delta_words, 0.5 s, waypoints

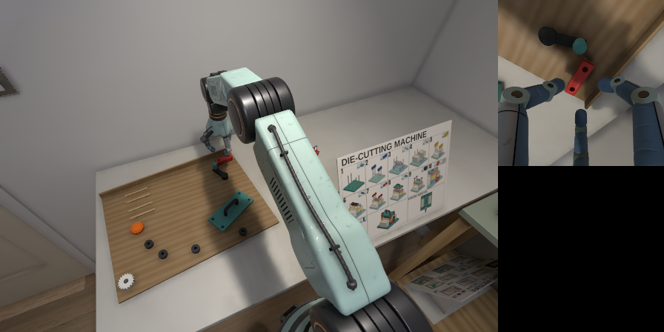R -102 644 670, 1 100 0, -53 1 85, 50, tips 0 -32 147, 29 17 146, -29 17 146. Base. Head -39 48. Camera 721, 0 74 67, 100 0 0

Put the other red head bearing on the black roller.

R left 1 down 14 close 8t500503499i495498499m505497499 B500500500 E501500
